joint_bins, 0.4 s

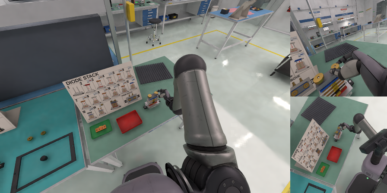R joints 116 13 -17 114 -27 74 82, 531 -239 123, 64 64 -43, 72 -70 3, 8, tips 16 25 104, 13 54 103, 6 38 52, -9 36 47. Torso joints 805. Base. Head -18 52. Camera 123 -24 671, 58 -19 -79, -31 -95 0

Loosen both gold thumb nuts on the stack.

127 129 125 124 118 130 130 0 128 128 128 128 128 128 128 128 128 128 128 128 128 128 128 128 128 128
